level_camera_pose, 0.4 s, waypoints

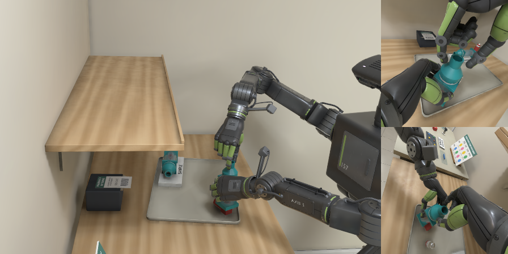R 155 589 1182, -1 100 0, -40 -1 -92, 22, tips 15 21 125, 16 72 125, 6 43 74, -10 40 66, -21 40 59. L 152 679 1181, 6 63 77, 99 3 -10, 40, tips 15 -18 124, 22 -72 126, 3 -74 125, -12 -70 122, -28 -68 109. Base. Camera 1597, 2 37 93, 100 -4 0
R539647546499600500460499408022t500500500i500500500m500500500r500500500l500500500 L538670545506563577599503490040t500500500i500500500m500500500r500500500l500500500 B500500500

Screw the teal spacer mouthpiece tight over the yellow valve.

R539648545499600501456500410000t500510500i500490501r500501499 L538670545506563577599503490025t501450478i498528490m501520493r500507498 B500499500
